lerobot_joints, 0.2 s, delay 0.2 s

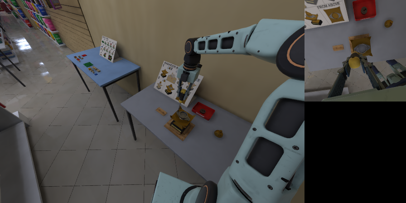R joints 17 31 48 91 -24 69 -126, 515 150 308, 0 -1 -100, -32 -95 0, 31. Torso joints 412. Base. Camera -4 161 750, 66 23 -72, 34 -94 0
{"j1.pos": 16.9, "j2.pos": 30.7, "j3.pos": 48.0, "j4.pos": 91.3, "j5.pos": -24.4, "j6.pos": 68.9, "j7.pos": -125.5, "grip.pos": 22, "t1.pos": 412.2, "forward.pos": 0.0, "left.pos": 0.0, "turn_left.pos": 0.0}

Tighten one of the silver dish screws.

{"j1.pos": 9.0, "j2.pos": 28.0, "j3.pos": 36.2, "j4.pos": 90.9, "j5.pos": -17.4, "j6.pos": 67.1, "j7.pos": -79.2, "grip.pos": 15, "t1.pos": 411.8, "forward.pos": -0.1, "left.pos": 0.0, "turn_left.pos": 0.0}
